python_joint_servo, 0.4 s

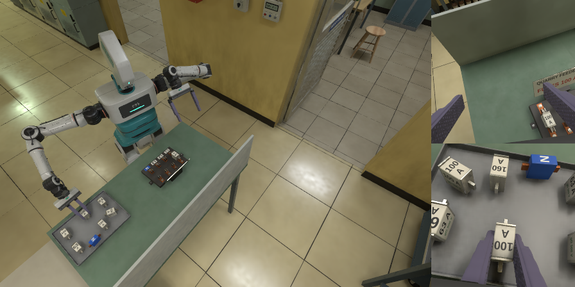R joints 77 103 -98 98 -73 38 -29, 420 -557 29, 54 13 -83, 24 -97 0, 29. L joints 116 50 -66 123 -89 106 71, 433 201 372, 61 0 -79, 0 -100 0, 128. Torso joints 398. Base. Camera 1267 -316 1358, -46 40 -79, 64 77 2
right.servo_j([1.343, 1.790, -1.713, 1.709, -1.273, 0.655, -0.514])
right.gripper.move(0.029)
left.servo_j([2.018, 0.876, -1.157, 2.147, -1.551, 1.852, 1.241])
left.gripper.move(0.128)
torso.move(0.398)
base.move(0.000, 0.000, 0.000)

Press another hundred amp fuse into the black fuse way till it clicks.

right.servo_j([1.364, 1.837, -1.570, 1.753, -1.304, 0.810, -0.450])
right.gripper.move(0.000)
left.servo_j([2.018, 0.877, -1.157, 2.148, -1.551, 1.852, 1.240])
